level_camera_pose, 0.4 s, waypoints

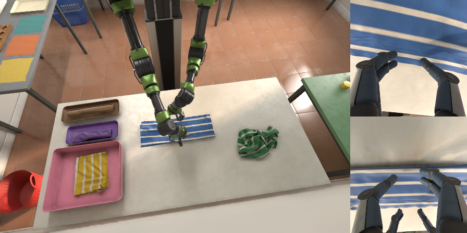R 7 1014 343, -3 100 1, -98 -3 -20, 47, tips 0 -32 145, 12 31 147, -12 32 147. L -13 1013 478, 3 99 -10, -98 1 -21, 47, tips 0 32 146, 12 -32 146, -12 -32 147. Base. Camera 1057, -1 90 44, 100 1 0
R502753336497600501402497480047t500500500i500500500m500500500 L497753369503599490402501479047t500500500i500500500m500500500 B500500500

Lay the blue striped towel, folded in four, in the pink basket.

R502758336498600500402498480047 L497758369503600492402501480047
